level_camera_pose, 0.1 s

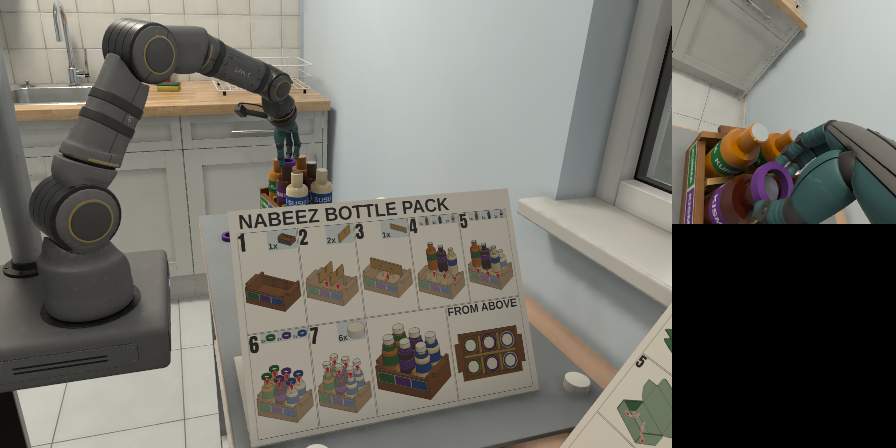R -107 357 1217, -1 100 0, 32 0 95, 35, tips 13 16 104, 18 63 105, 3 63 105. Base. Camera 540, 1 39 92, 100 -2 0
R473589554499600500532500595035t500500500i500500500m500500500 B500500500

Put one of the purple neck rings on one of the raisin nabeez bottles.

R473594554498600500532501595020t501519496i499488498m500492498
